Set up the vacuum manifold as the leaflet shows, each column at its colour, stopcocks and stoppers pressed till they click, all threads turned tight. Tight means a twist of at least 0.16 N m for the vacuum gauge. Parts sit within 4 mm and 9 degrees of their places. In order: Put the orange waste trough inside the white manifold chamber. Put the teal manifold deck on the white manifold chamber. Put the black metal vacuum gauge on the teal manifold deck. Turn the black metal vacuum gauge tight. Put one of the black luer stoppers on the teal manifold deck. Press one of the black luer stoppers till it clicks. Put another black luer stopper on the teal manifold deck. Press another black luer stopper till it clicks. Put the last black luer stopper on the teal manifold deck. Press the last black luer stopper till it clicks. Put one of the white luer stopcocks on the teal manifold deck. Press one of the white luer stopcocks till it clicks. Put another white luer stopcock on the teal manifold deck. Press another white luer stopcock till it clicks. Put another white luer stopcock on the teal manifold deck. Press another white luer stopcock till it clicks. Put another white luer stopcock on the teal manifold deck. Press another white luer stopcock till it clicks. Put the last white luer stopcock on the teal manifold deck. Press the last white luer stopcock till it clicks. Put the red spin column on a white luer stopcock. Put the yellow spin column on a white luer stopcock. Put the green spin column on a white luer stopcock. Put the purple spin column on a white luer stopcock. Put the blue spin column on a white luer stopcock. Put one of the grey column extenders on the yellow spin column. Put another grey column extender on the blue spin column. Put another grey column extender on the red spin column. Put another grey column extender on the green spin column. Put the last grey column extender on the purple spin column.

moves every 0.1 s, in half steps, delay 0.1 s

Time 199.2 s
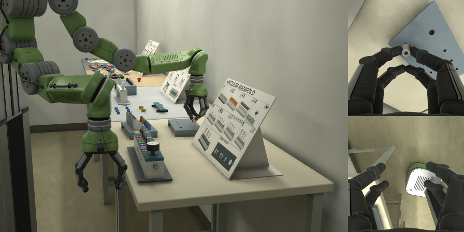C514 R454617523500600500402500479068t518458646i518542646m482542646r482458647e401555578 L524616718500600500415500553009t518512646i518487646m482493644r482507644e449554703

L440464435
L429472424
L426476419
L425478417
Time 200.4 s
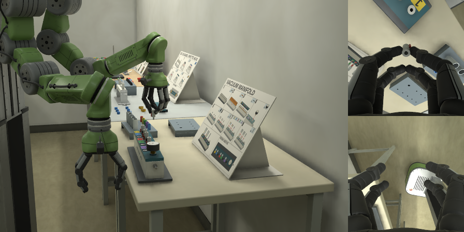C514 R454617522500600500402500479068t518458646i518542646m482542646r482458647e401555578 L482599668501600500416501555009t518512646i518487646m482493644r482507644e412563687

L450510448
L470520469
L486518488
L496512498
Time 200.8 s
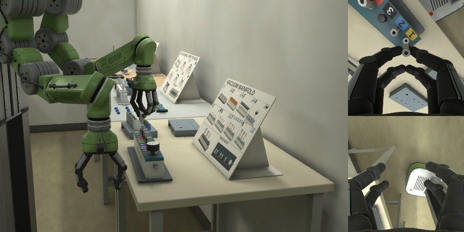C514 R454617522500600500402500479068t518458646i518542646m482542646r482458647e401555578 L473601658500600500417500555009t518512646i518487646m482493644r482507644e406565686

L498508501
hold
hold
hold
L498502504500494500500
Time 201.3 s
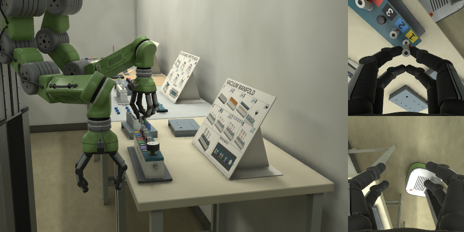C514 R454617522500600500402500479068t518458646i518542646m482542646r482458647e401555578 L473602658500600500417500555009t518512646i518487646m482493644r482507644e406566686

L498504504500486500500
L497504502499482498500e497502502
L495504503499482498500
L495510503500488500500e495498503
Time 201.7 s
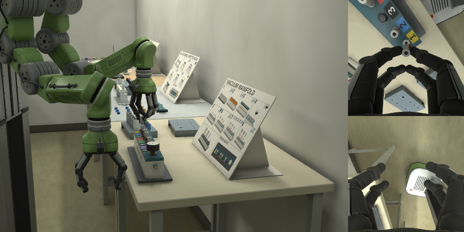C514 R454617522500600500402500479068t518458646i518542646m482542646r482458647e401555578 L473603658500600500412500548009t518512646i518487646m482493644r482507644e406567686

L497514502e498500501
L498514501e498504501
L499514503e500508500
L499510503e498504501
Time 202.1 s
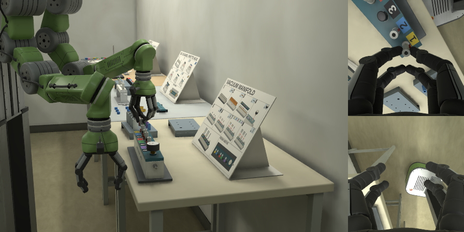C514 R454617523500600500402500479068t518458646i518542646m482542646r482458647e401554578 L472606659500600500410500543009t518512646i518487646m482493644r482507644e405567687

L498508501
L498510501
L497512502
L497508502
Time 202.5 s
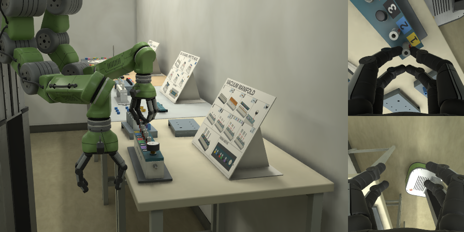C514 R454617522500600500402500479068t518458646i518542646m482542646r482458647e401555578 L473608659500600500410500544009t518512646i518487646m482493644r482507644e404568687

hold
L498500501
hold
hold
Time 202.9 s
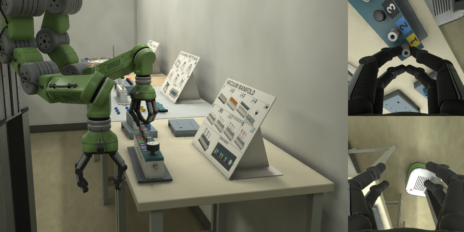C514 R454617522500600500402500479068t518458646i518542646m482542646r482458647e401555578 L472609659500600500410500544009t518512646i518487646m482493644r482507644e404569687

hold
hold
L498502504
hold
hold
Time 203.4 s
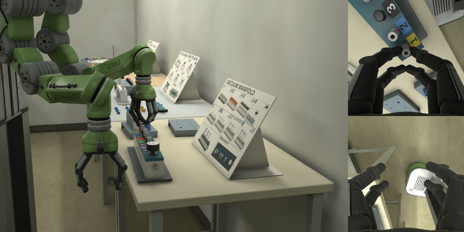C514 R454617522500600500402500479068t518458646i518542646m482542646r482458647e401555578 L472610659500600500410500544009t518512646i518487646m482493644r482507644e404569687

hold
Lt500497499i500505498m500501499r500499499
Lt500499500i500501500m500501500r500499500
Lt500501500i500499500m500499500r500501500
Lt500502500i500498500m500498500r500502500
